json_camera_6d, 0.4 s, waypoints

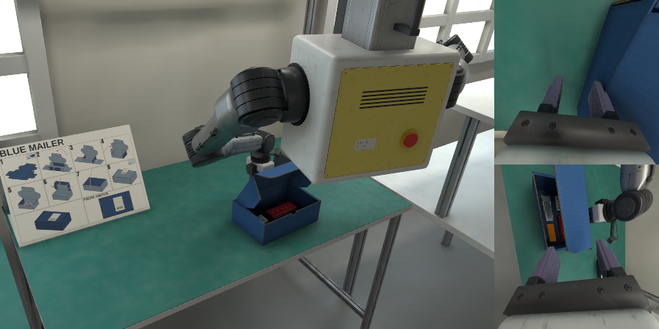R 244 -41 1449, -72 56 41, -49 -83 26, 62. L 44 75 1622, -3 90 44, 62 36 -70, 45. Base. Camera 1733, 7 -87 -49
{"right": {"position": [0.244, -0.041, 1.449], "rotation": [-0.488, 0.019, -0.873, -0.494, -0.830, 0.258], "gripper": 0.062}, "left": {"position": [0.044, 0.075, 1.622], "rotation": [0.784, -0.257, 0.565, 0.620, 0.364, -0.695], "gripper": 0.045}, "base": [0.000, 0.000, 0.000]}

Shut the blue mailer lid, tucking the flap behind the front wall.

{"right": {"position": [0.184, -0.045, 1.447], "rotation": [-0.716, 0.124, -0.687, -0.620, -0.565, 0.544], "gripper": 0.082}, "left": {"position": [0.044, 0.074, 1.622], "rotation": [0.785, -0.255, 0.565, 0.619, 0.363, -0.696], "gripper": 0.045}, "base": [0.000, 0.000, 0.000]}
